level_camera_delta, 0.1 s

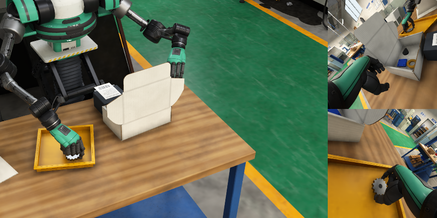R -320 1103 1263, 1 100 0, 92 -1 -38, 35, tips 15 12 125, 16 79 126, 7 44 72, -10 41 64, -21 40 58. L 52 979 1618, -5 97 -25, 16 26 95, 39, tips 15 -20 125, 21 -74 125, 4 -74 125, -13 -75 121, -28 -77 109. Base. Camera 1973, 1 57 82, 100 -2 0

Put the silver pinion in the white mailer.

R500503500500500500482t501518497i501484497m500500497r500500497l501500498 L500500499500500500501t500499500i500500500m500500500l500501500 B500500500
